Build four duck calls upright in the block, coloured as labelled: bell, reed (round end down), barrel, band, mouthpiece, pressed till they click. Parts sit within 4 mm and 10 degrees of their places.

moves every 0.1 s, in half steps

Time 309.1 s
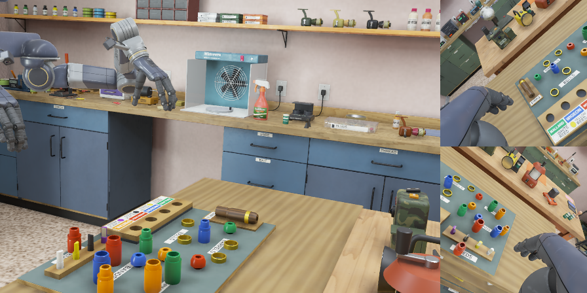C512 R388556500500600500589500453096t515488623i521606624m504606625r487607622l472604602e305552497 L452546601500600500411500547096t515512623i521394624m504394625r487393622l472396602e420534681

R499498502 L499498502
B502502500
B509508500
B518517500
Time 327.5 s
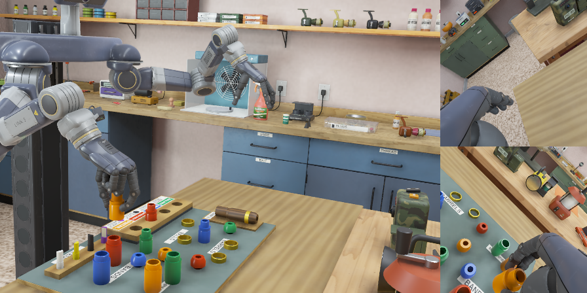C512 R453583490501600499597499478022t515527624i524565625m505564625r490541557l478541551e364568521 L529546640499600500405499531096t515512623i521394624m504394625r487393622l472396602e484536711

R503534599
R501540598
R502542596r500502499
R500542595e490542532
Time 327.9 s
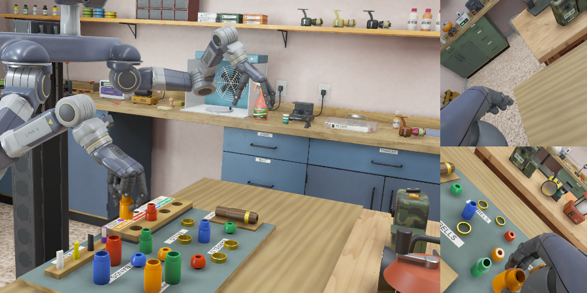C512 R454591511502600500597498478022t515527624i524565625m505564625r490542556l478542551e361579528 L529545640499600500405499531096t515512623i521394624m504394625r487393622l472396602e484536711

R500544595e492540533
R502544593e496542538
R502544586501498498500e497540539
R500538560
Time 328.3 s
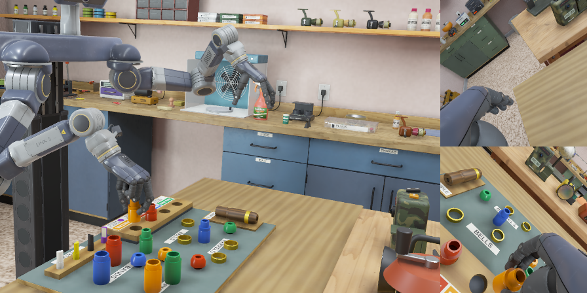C512 R454601531502600500598498478022t515527624i524565625m505564625r490543555l478542550e360588536 L529545640499600500405499531096t515512623i521394624m504394625r487393622l472396602e484536711

R498530535
R499514516
R499504504
hold
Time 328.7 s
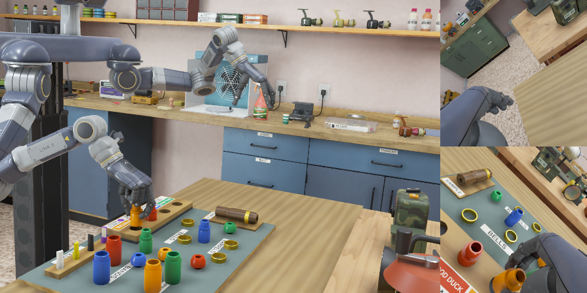C512 R454605536502600500598498478022t515527624i524565625m505564625r490543555l478542550e359592540 L529545640499600500405499531096t515512623i521394624m504394625r487393622l472396602e484536711

hold
hold
R497502501502500501500
R497504501
R498506499502500501500
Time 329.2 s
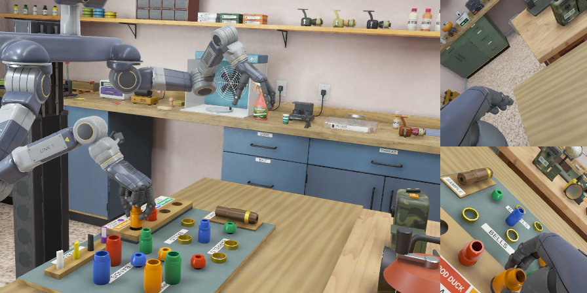C512 R454606536502600501598499478022t515527624i524565625m505564625r490543555l478542550e359592540 L529545640499600500405499531096t515512623i521394624m504394625r487393622l472396602e484536711

R498508499
R497508501
R497508501
R497508501
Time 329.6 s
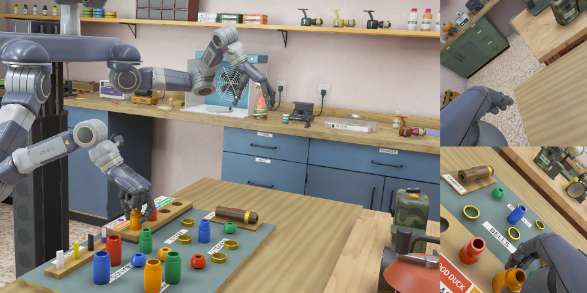C512 R454608536501600501598499478022t515527624i524565625m505564625r490543555l478542550e359592541 L529545640499600500405499531096t515512623i521394624m504394625r487393622l472396602e484536711

R497508501
R499508502
R499508502
R497508501
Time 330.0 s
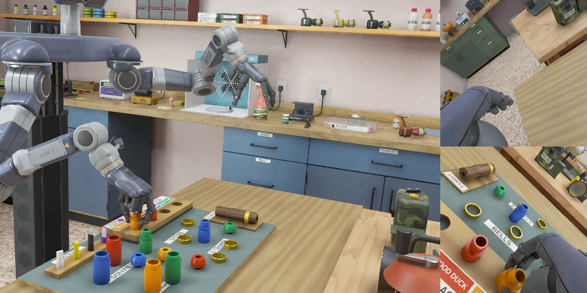C512 R454610536501600502598499478022t515527624i524565625m505564625r490543555l478542550e358593542 L529545640499600500405499531096t515512623i521394624m504394625r487393622l472396602e484536711

R498510499
R498510499
R497508501
R499498502
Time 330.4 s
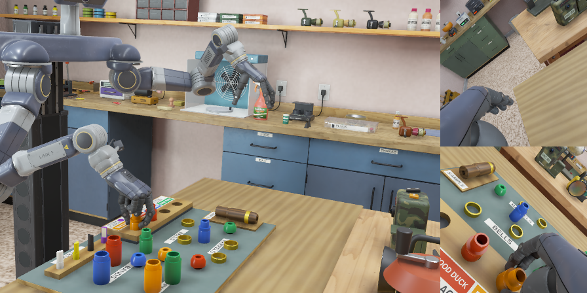C512 R454611536502600501598498478022t515527624i524565625m505564625r490543555l478542550e358594543 L529545640499600500405499531096t515512623i521394624m504394625r487393622l472396602e484536711

hold
hold
hold
hold
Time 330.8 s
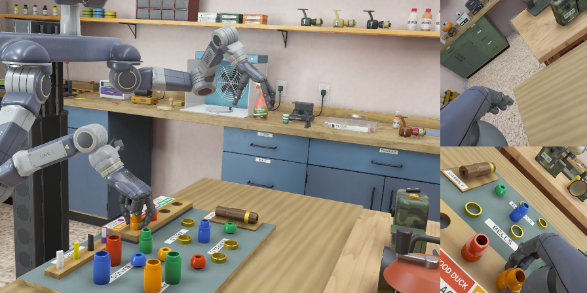C512 R454611536501600501598499478022t515527624i524565625m505564625r490543555l478542550e358594543 L529546640499600500405499531096t515512623i521394624m504394625r487393622l472396602e484536711

hold
R497500501t501516496i499492498m500492498
R497502501t500501500i500499500m500499500
R497500501t500498500i500501500m500501500
R497498501t500498500i500503500m500503500
Rt500497500i500504500m500504500
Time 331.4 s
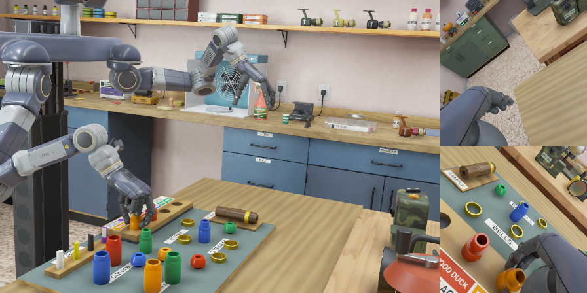C512 R454611536501600501598499478027t514525624i524567625m505566625r490543555l478542550e358594543 L529545640499600500405499531096t515512623i521394624m504394625r487393622l472396602e484536711

Rt500495500i500506500m500506500r500499502l500499501
Ri500504500r500496504l500499503
Rt501498500m501503500r500499505l501498506
Rr500499503l501499504
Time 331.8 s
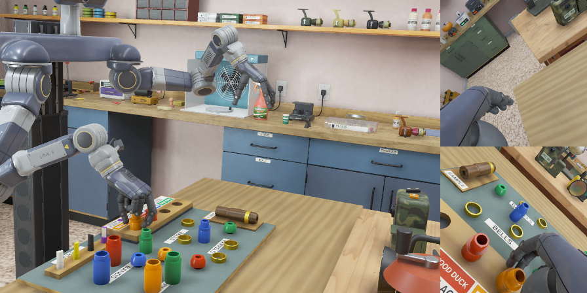C512 R454611536501600501598499478037t515520624i524572625m505572626r490541559l478540553e358594543 L529545640499600500405499531096t515512623i521394624m504394625r487393622l472396602e484536711

Rr500500506
R500496500t500497500i500504500m500503500l500500502
R500482500r500499505
R498468499m500503500r500500502
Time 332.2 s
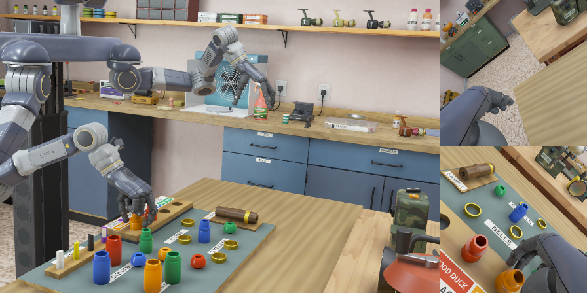C512 R454609536501600501598499478041t515519624i524575625m506574626r490540565l478540557e359593542 L529545640499600500405499531096t515512623i521394624m504394625r487393622l472396602e484536711

R499454497t500499500l500500502
R503450492500496500500
R514466466499492502500
R526486440499488502500l501500501
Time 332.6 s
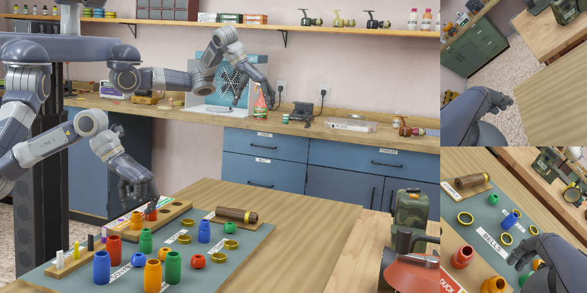C512 R456600532501600501598500481043t515518624i524576625m506576626r490540566l478540559e362588535 L529545640499600500405499531096t515512623i521394624m504394625r487393622l472396602e484536711

R533502423498484499500
R534510419498484499500e522464469
R527510436497486501500
R517506458497490501500
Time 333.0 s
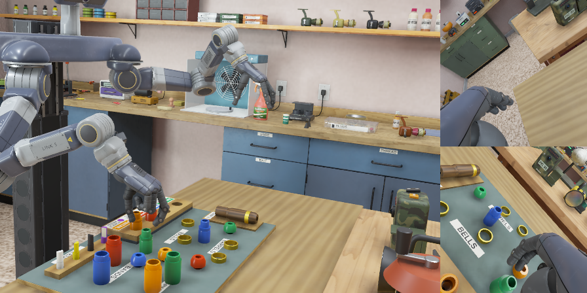C512 R463602516500600500600500493043t515518624i524576625m506576626r490540566l479540559e367580529 L529546639499600500405499531096t515512623i521394624m504394625r487393622l472396602e484536711

R507502483
hold
R497498501
hold
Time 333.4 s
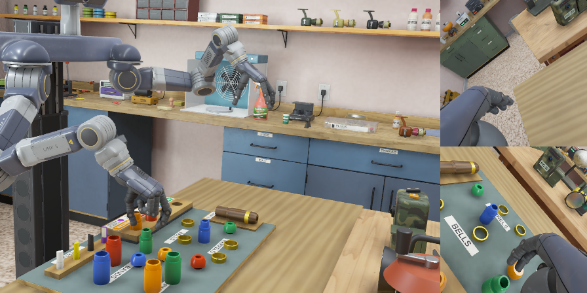C512 R464602513500600500600500495043t515518624i524576625m506576626r490540566l479540559e368580528 L529545640499600500405499531096t515512623i521394624m504394625r487393622l472396602e484536711

R499502502
R499510502
R499522502500498500500
R497532501
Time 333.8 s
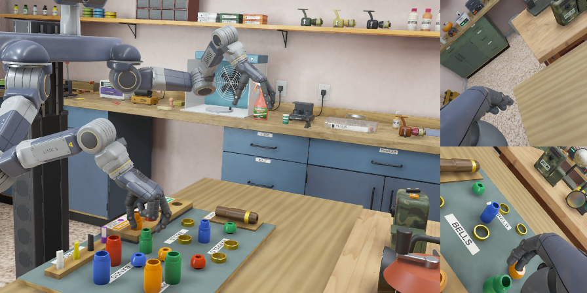C512 R464605513500600500600500495043t515518624i524576625m506576626r490540566l479540559e368581529 L529545640499600500405499531096t515512623i521394624m504394625r487393622l472396602e484536711

R497536501t500504500i500495500m500495500
R497534501t500505500m500494500
R497528501t500505500i500495500
R499514502t500504500i500495500m500494500
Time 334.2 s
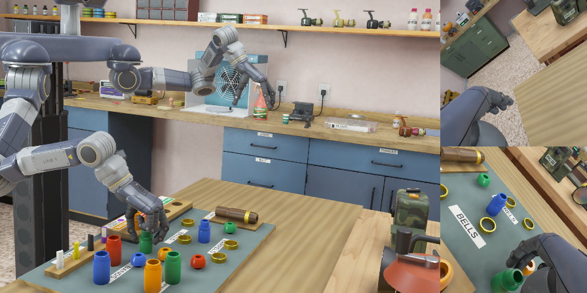C512 R464612513500600500600500495034t515522624i524571625m506571626r490540566l479540559e367584532 L529545640499600500405499531096t515512623i521394624m504394625r487393622l472396602e484536711

Rt500504500i500495500m500494500
Rt500504500i500495500m500494500
Rt500504500i500494500m500494500
Rt500499500i500494500m500499500
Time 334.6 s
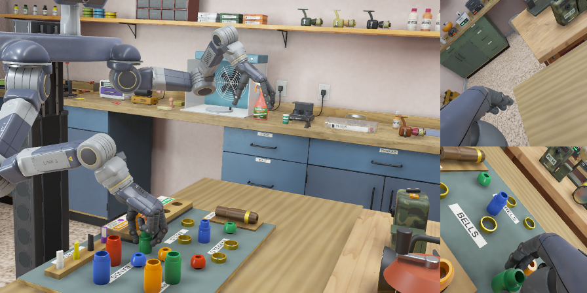C512 R464613514500600500600500495026t515524625i524566626m506565626r490540566l479540559e367584532 L529545640499600500405499531096t515512623i521394624m504394625r487393622l472396602e484536711

Rt500507498i499497499m500496498
Rt502520494i498493497m500491495r500500498l500500498
Rt503531490i498489496m499487494r500500497
Rt502524493i499490497m499490496l500500497
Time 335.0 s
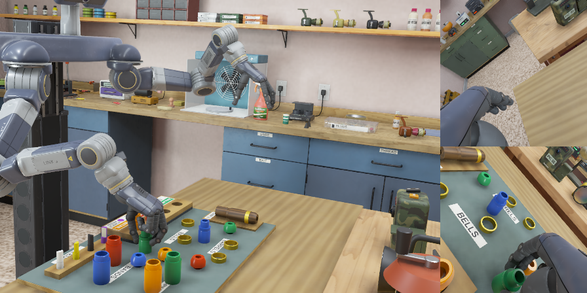C512 R464613513500600500600500495023t515526624i524565625m506564625r490540564l479540558e367584532 L529545640499600500405499531096t515512623i521394624m504394625r487393622l472396602e484536711

Ri499489497m500489496r500500497
R497496501t502523492i498488496m500488495r500500497l501500498
R499482502t502524492l501501498
R499464504t502525492r500500497l500501498
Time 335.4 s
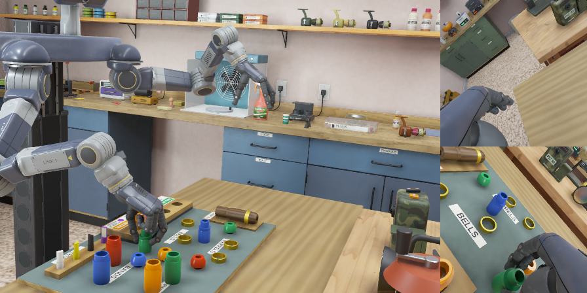C512 R464611513500600500600500495023t515527624i524565625m506564625r490540561l479540555e367584532 L529545640499600500405499531096t515512623i521394624m504394625r487393622l472396602e484536711

R501444523501500498500m500487495l500500498e508478481
R504430544t502526491i498487496r500501497l500500498
R508436566t502527491l500501498
R513452587t502529490i498486496m499486494r499501498l500501498
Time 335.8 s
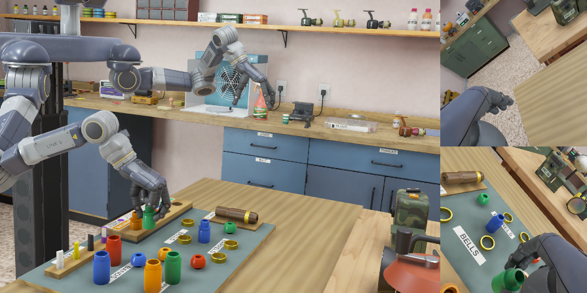C512 R465599522501600500600499495023t515527624i524565625m507564625r491541558l479541553e369580528 L529545640499600500405499531096t515512623i521394624m504394625r487393622l472396602e484536711

R515470598t503530489i498485495m499485493r499501498
R515484602t503531488m499484493l500501499e531500504
R515494602i497484494r500501499e533502505
R513500601502500501500r500502499e539504510
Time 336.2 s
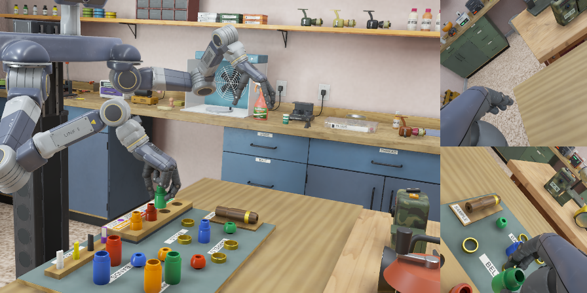C512 R469594544501600500600499495022t515527624i524565625m506564625r490542556l478542551e376580529 L529545640499600500405499531096t515512623i521394624m504394625r487393622l472396602e484536711

R513504601e543508515
R515506602e546506517
R515510602501500498500e549506521
R514514599e549508524
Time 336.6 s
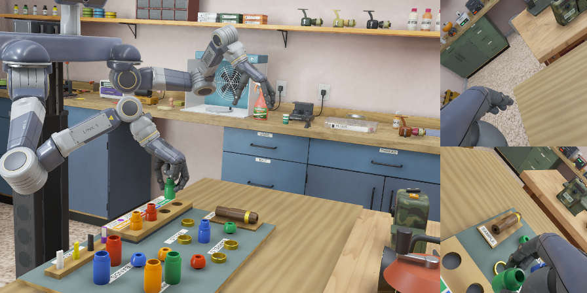C512 R473596566500600501600500495022t515527624i524565625m506564625r490543556l478542551e386581533 L529545640499600500405499531096t515512623i521394624m504394625r487393622l472396602e484536711

R512524596e546510529
R510532584e537514530
R508536556e517516524
R502532528e501514516
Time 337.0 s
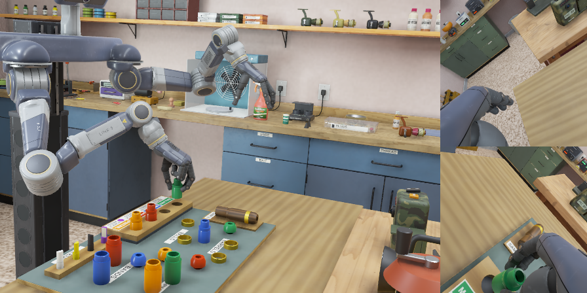C512 R475603584500600501600500495022t515527624i524565625m506564625r490543556l478542551e393584539 L529546640499600500405499531096t515512623i521394624m504394625r487393622l472396602e484536711

R499518509e495508507
hold
hold
hold
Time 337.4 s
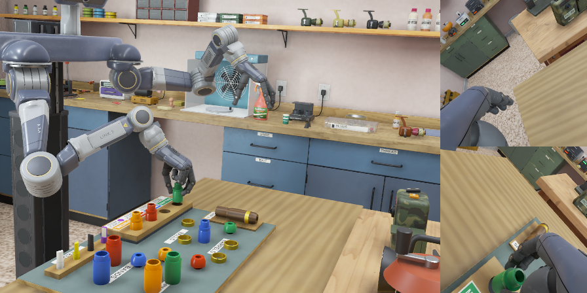C512 R476605585501600501600499495022t515527624i524565625m506564625r490543556l478542551e393585540 L529546640499600500405499531096t515512623i521394624m504394625r487393622l472396602e484536711

hold
hold
hold
R497498498
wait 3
R497500501
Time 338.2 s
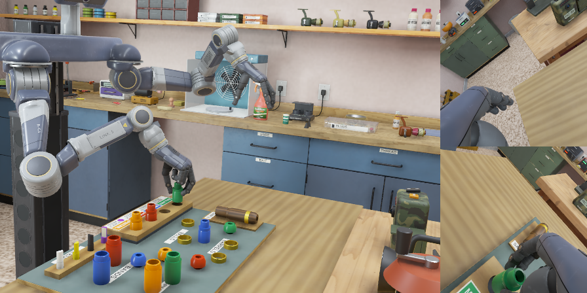C512 R476605585501600501600499495022t515527624i524565625m506564625r490543556l478542551e393585540 L529546640499600500405499531096t515512623i521394624m504394625r487393622l472396602e484536711

R496504502
R496508502
R497508501
R498508499
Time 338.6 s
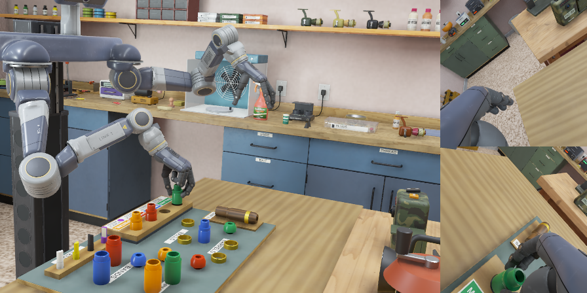C512 R475607585501600501600499495022t515527624i524565625m506564625r490543556l478542551e392586540 L529546640499600500405499531096t515512623i521394624m504394625r487393622l472396602e484536711

R498508499
R497508501
R497508501
R497508501
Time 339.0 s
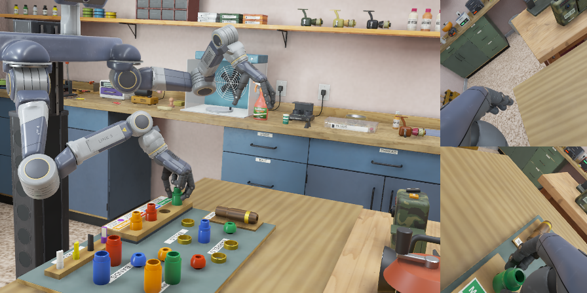C512 R475609585501600501600499495022t515527624i524565625m506564625r490543556l478542551e391587541 L529546640499600500405499531096t515512623i521394624m504394625r487393622l472396602e484536711

R498508499
R498508499
R497508501
R497508501
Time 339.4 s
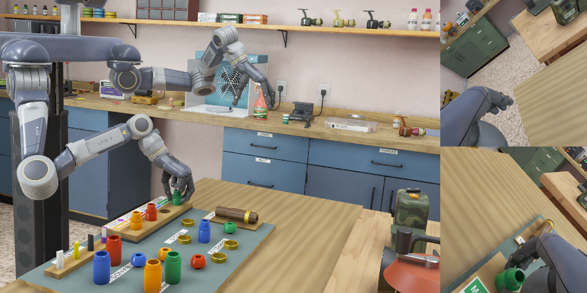C512 R475611585501600501600499495022t515527624i524565625m506564625r490543556l478542551e390588541 L529546640499600500405499531096t515512623i521394624m504394625r487393622l472396602e484536711

R497508501
R498508499
R498500499500500500500t502531488m500485493
hold
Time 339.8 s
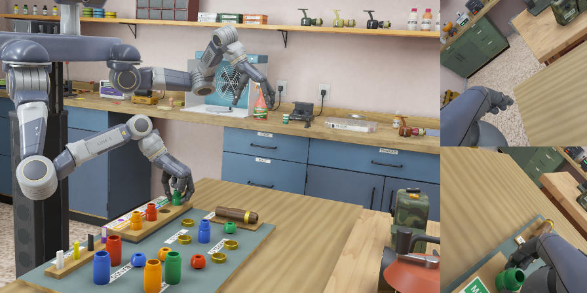C512 R475611585501600501600499495022t515527624i524565625m506564625r490543556l478542551e390588542 L529546640499600500405499531096t515512623i521394624m504394625r487393622l472396602e484536711

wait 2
R497500501
hold
Rt501528490i498486495m499486494
R497498501t500513497i499494498m499494498
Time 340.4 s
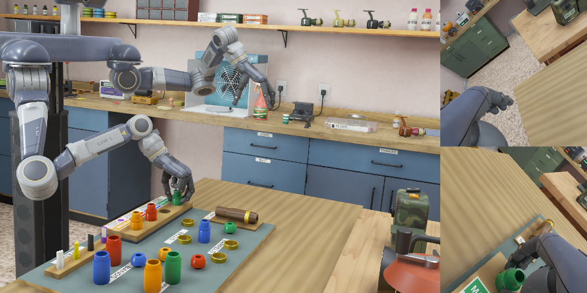C512 R475611585501600501600499495023t515527624i524565625m506564625r490543556l478542551e390588542 L529546640499600500405499531096t515512623i521394624m504394625r487393622l472396602e484536711

Rt500499500i500501500m500501500
R498496499t500498500i500502500m500501500
Rt500497500i500503500m501503500
Rt500497500i500503500m500503500
